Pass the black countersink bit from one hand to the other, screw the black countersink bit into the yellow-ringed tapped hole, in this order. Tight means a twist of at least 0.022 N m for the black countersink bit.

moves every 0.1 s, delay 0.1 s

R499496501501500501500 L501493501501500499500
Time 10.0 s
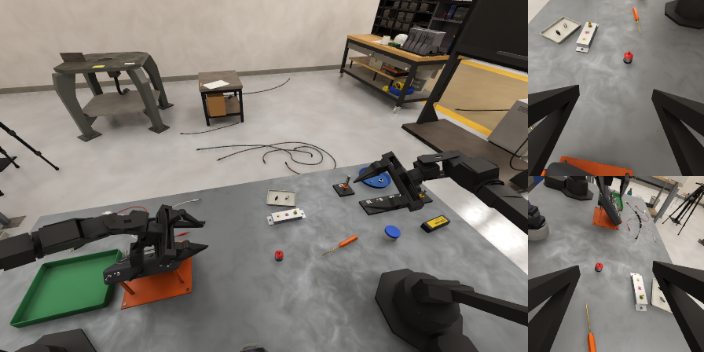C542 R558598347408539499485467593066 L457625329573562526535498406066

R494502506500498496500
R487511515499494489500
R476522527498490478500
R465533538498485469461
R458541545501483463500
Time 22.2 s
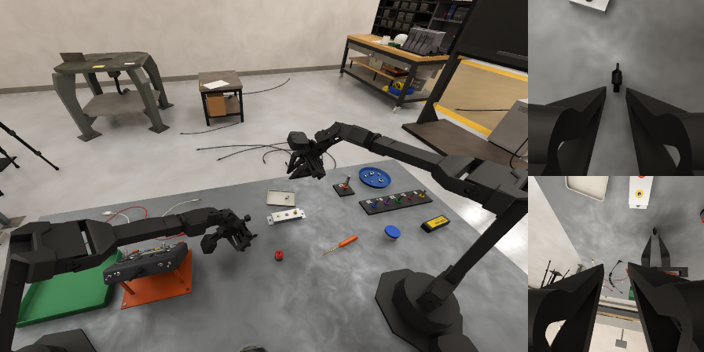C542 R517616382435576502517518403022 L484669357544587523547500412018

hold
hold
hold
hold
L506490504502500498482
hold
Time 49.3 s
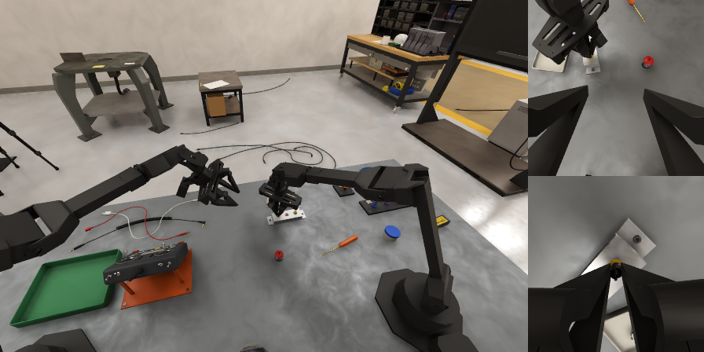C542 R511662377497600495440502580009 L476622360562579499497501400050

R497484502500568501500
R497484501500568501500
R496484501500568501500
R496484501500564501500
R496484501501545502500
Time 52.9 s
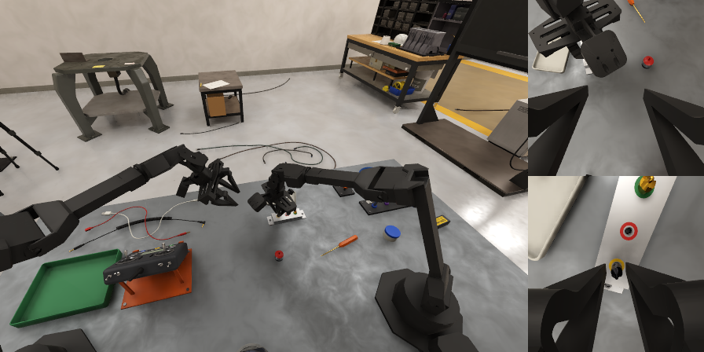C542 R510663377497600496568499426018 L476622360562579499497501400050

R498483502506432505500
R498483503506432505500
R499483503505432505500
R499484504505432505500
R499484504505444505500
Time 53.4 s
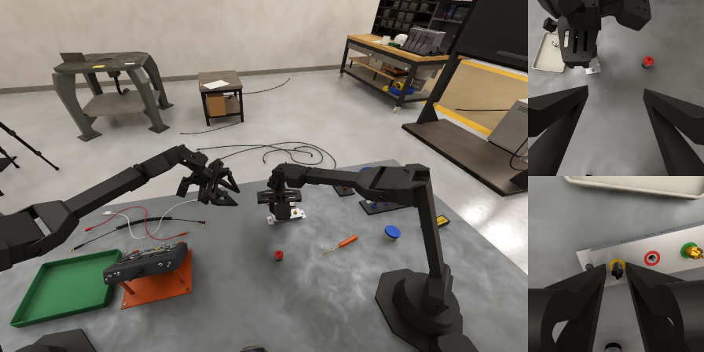C542 R510662376497600496598504521018 L476622360562579499497501400050

R499484504504467504500
R498484503503487504500
hold
hold
R497483503503500503482
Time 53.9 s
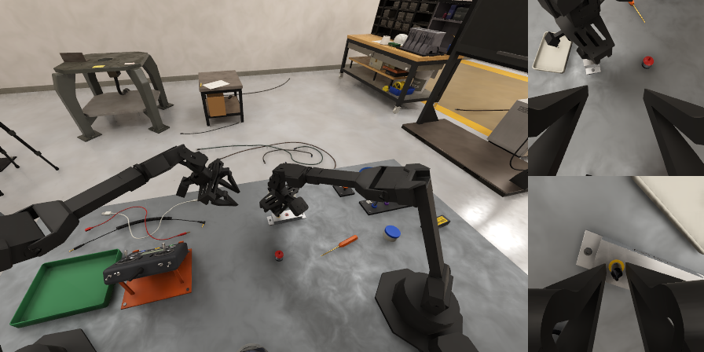C542 R510663376497600496582505557018 L476622360562579499497501400050

hold
hold
R497483503
hold
hold
R497484503502512503500
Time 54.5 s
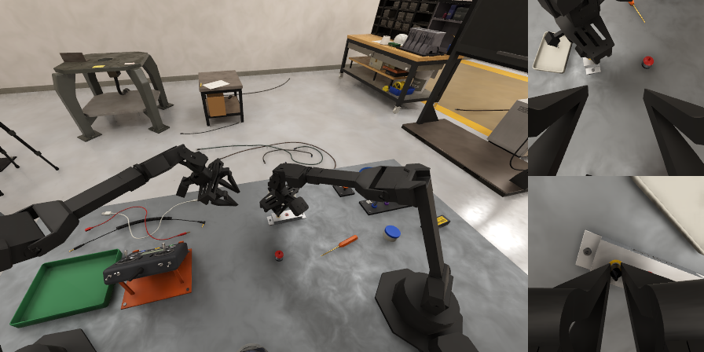C542 R511663377497600496582505557009 L476622360562579499497501400050

R497485503501534502500
R496487502499555501500
R495491502498566500500
R494493502498568499500
R494493502498568499500
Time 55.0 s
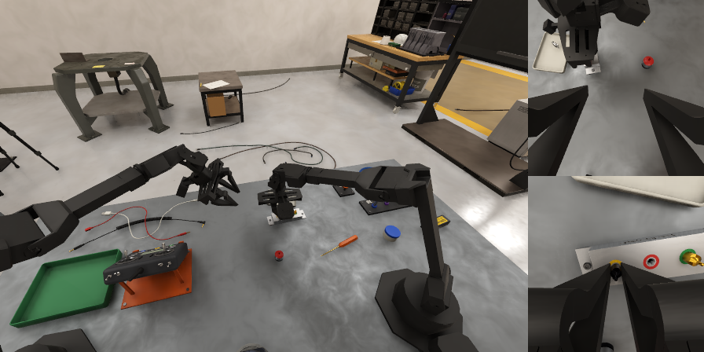C542 R510663377496600496599503487009 L476622360562579499497501400050

R494493502498568499500
R495493502499568499500
R495493503499568499500
R495493503499568499500
R496493504499568499500
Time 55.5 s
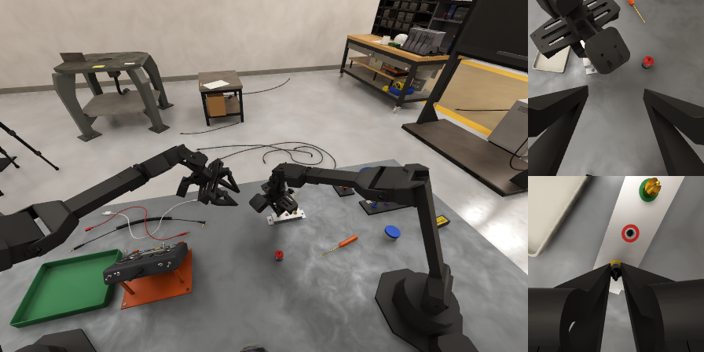C542 R510663377497600496529497404009 L476622360562579499497501400050

R496493504499568499500
R496492504499568499500
R496492504498568499500
R497492504498568499500
R498492503499569499500
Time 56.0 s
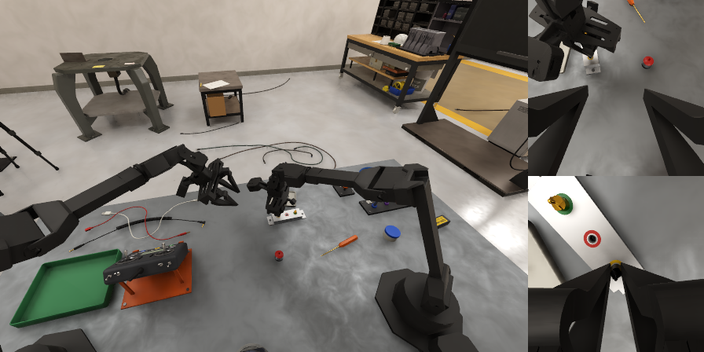C542 R510663377497600495441495419009 L476622360562579499497501400050

R498489503499569500500
R498485504500569501500
R498484504500568501500
R498484504500568501500
R498484503500568501500
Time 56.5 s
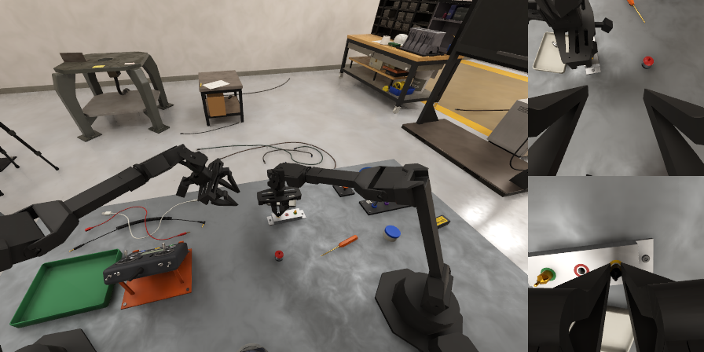C542 R510663377497600496402498520009 L476622360562579499497501400050

R498484503500569501500
R498484503500569501500
R498484503499568501500
R497484502499568501500
R497484501499568501500
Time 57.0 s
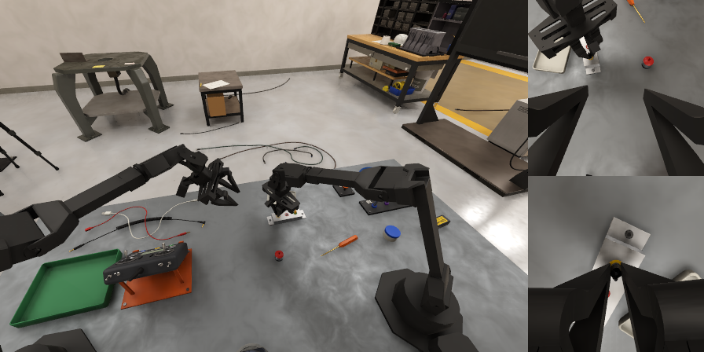C542 R511663377497600496457503590009 L476622360562579499497501400050

R496484500499568501500
R496484500500568501500
R495484501500556501500
R495484501501534502500
hold
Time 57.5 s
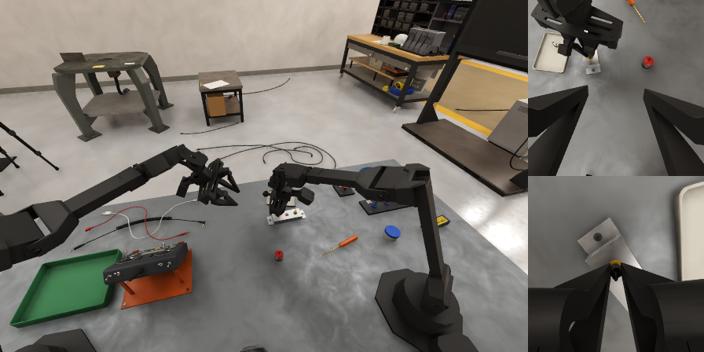C542 R511663377497600496544505590009 L476622360562579499497501400050

hold
R496484501503500503510
R496484501503500503509
hold
hold
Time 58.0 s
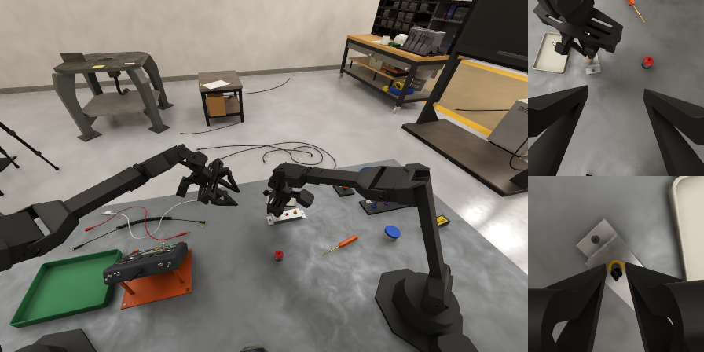C542 R510663376497600496546505589018 L476622360562579499497501400050

R496483502503496503500
R495481504504476504500
R495481505505453505500
R496486506505437505500
R498492506504433504500
R498494506504432504500
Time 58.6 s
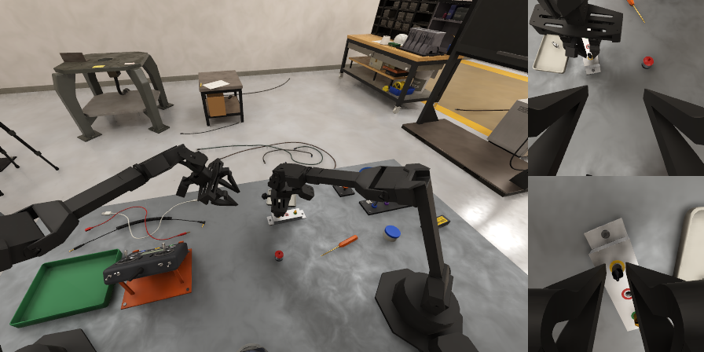C542 R510662377497600496483504598018 L476622360562579499497501400050

R498494506504432504500
R498494505504432503500
R497494504504433504500
R497493504504432504500
R496493503504432504500
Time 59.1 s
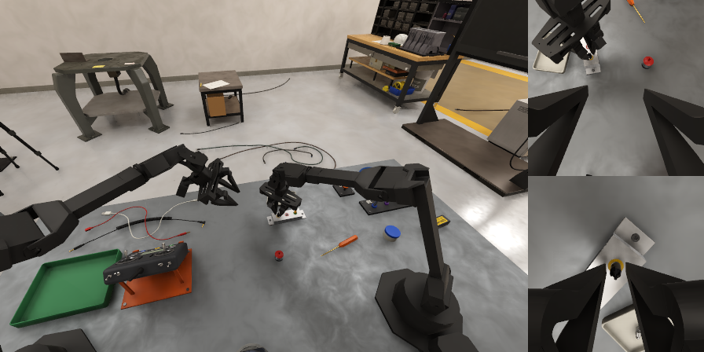C542 R511663377497600496411499546018 L476622360562579499497501400050

R495493503504432504500
R494493502504432504500
R494493501504431504500
R494493501504431504500
R495492500504431504500
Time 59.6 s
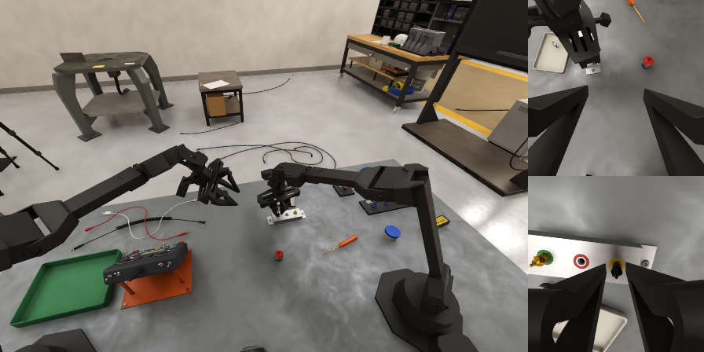C542 R510662377497600496421495439018 L476622360562579499497501400050

R496491501505432504500
R496488501505432504500
R496485500506432505500
R497484500506431505500
R497484501506431505500
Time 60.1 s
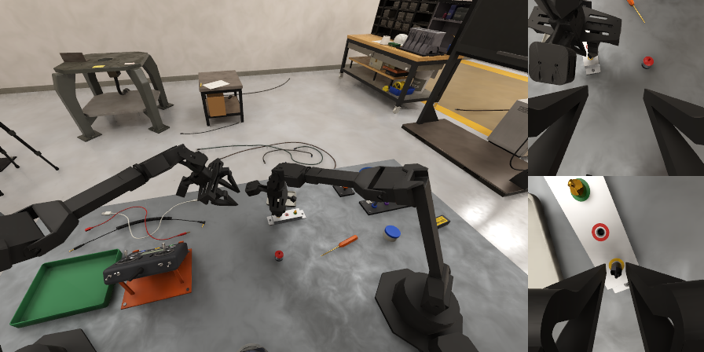C542 R510663377497600496512496401018 L476621360562579499497501400050

R497483501506431505500
R497483502506432505500
R497483501506432505500
R498483502506432505500
R498483502506432505500
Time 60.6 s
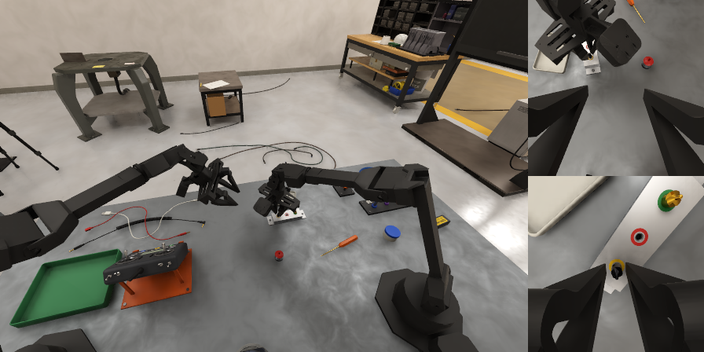C542 R510663377497600496587501450018 L476621360562579499497501400050

R499483503506432505500
R499483504506432505500
R499484504505436505500
R498484504505455505500
R498484504
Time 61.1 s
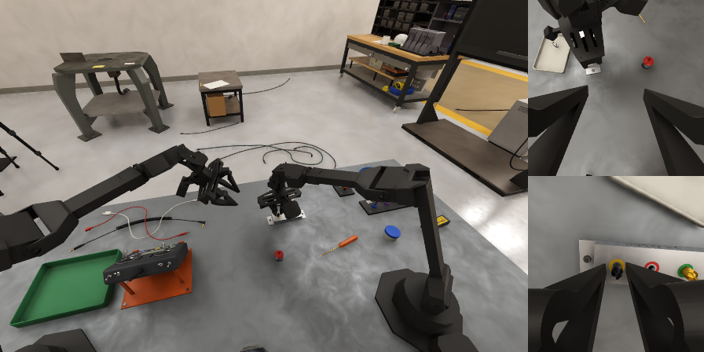C542 R510663376497600496588505547018 L476621360562579499497501400050

hold
hold
R498483503502500503482
hold
hold
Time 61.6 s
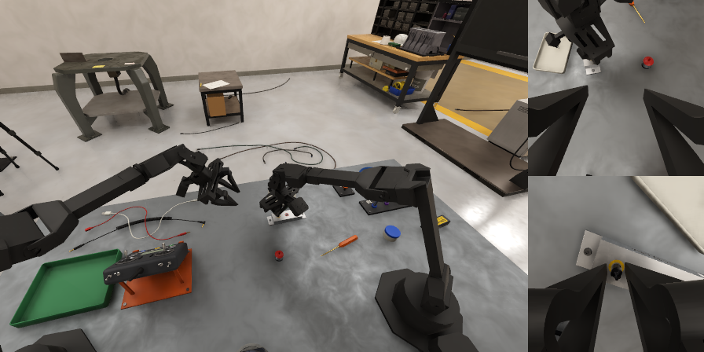C542 R511663377497600496583505556009 L476621360562579499497501400050

hold
R497484503502503503500
R497488503501523502500
R496492503499546500500
R496493503498562499500
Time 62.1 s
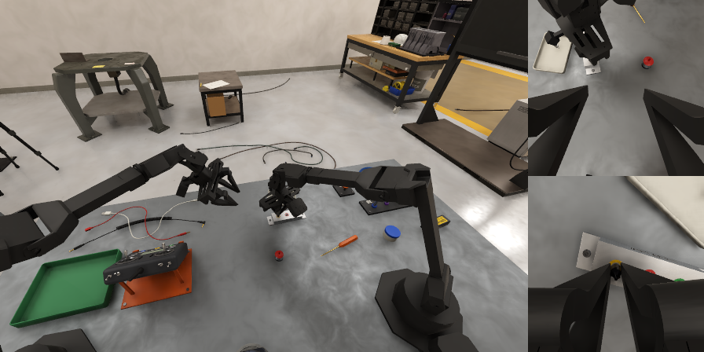C542 R510663377496600496593505536009 L476621360562579499497501400050

R495493502498567499500
R495493502498568499500
R495493503499568499500
R495493503499568499500
R496493503499568499500
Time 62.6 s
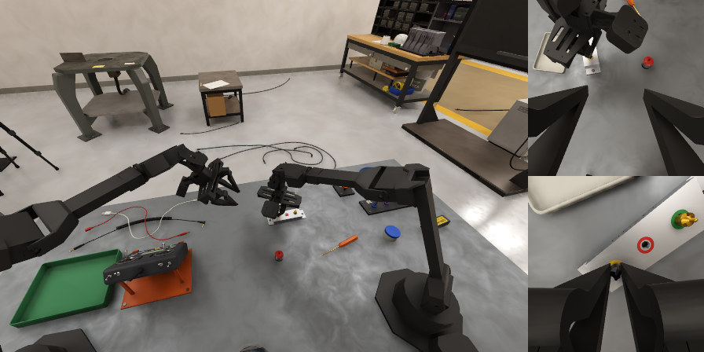C542 R510663377496600496579500439009 L476621360562579499497501400050

R496493504499568499500
R496493504498568499500
R497493504498568499500
R497493504498569499500
R497493504498569499500
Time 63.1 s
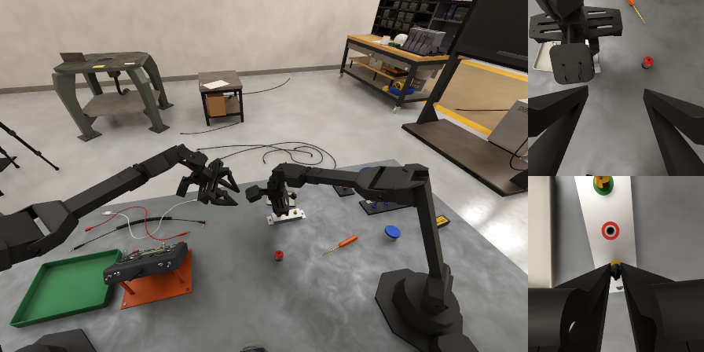C542 R510663377496600496489495401009 L476621360562578499497501400050

R497493504498569499500
R498493503498568499500
R499492503499569499500
R499489503499569500500
R499485504499569500500
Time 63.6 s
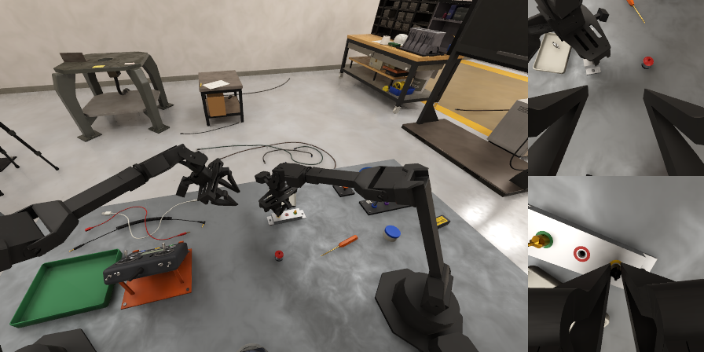C542 R510663377496600496405495469009 L476621360562578499497501400050

R499484504499568501500
R499484503499568501500
R499484503499568501500
R498485503499569501500
R498485503499569500500
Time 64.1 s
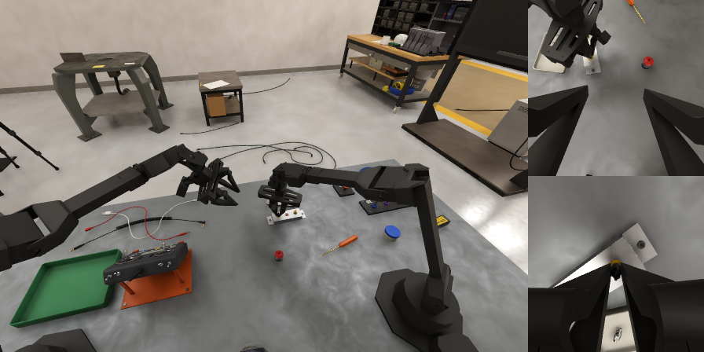C542 R510663377496600496418500557009 L476621360562578499497501400050

R497485502499569500500
R497485501499568501500
R496485501499568501500
R496485500500568501500
R496484500500564501500
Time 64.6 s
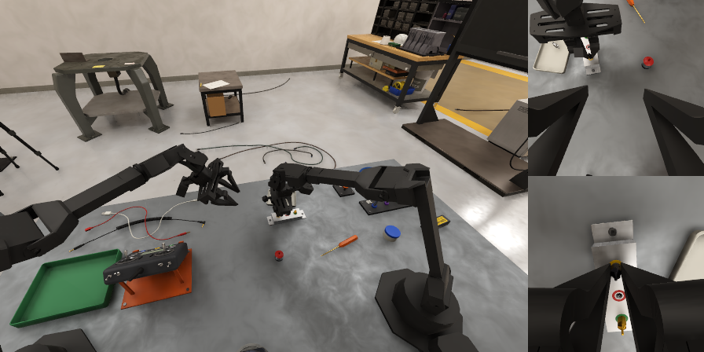C542 R511663377496600496518505598009 L476621360562578499497501400050

R496484501501545501500
hold
hold
R496484501502501503500
hold
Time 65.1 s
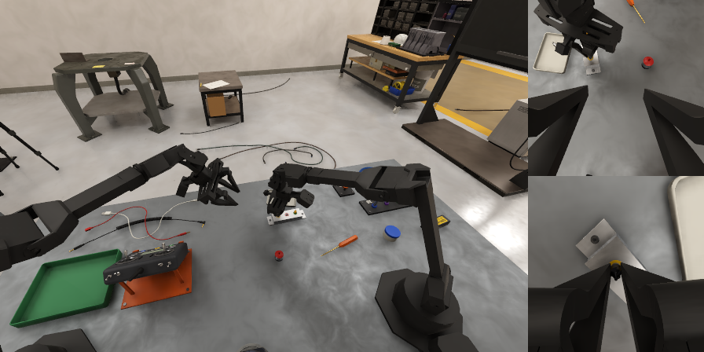C542 R511663377496600496546505589009 L476621360562578499497501400050

hold
R496484501502500503510
R496484501502500503509
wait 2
R496485502503496503500
R496488503503477503500
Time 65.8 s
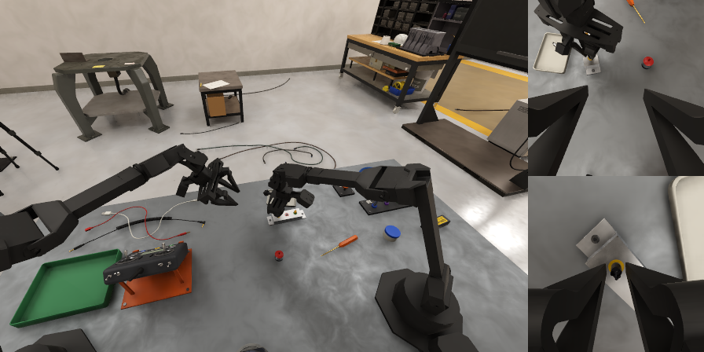C542 R511663377496600496545505589018 L476621360562578499497501400050

R497492505503454503500
R498492506504437503500
R498493506504433503500
R498494506504432503500
R497494505504432504500
